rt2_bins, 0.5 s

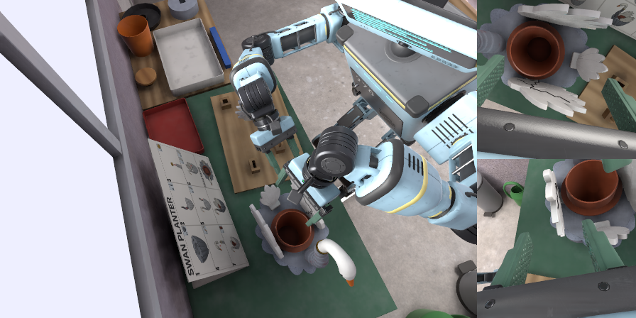R 535 94 270, -6 75 -66, 100 8 0, 56. L 588 198 319, 29 3 -96, 7 -100 -1, 110. Base. Camera 772 317 992, -16 -38 -91, -87 48 -5

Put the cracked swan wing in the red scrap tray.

0 128 128 128 128 128 128 125 131 132 114 127 133 128 0 128 128 128
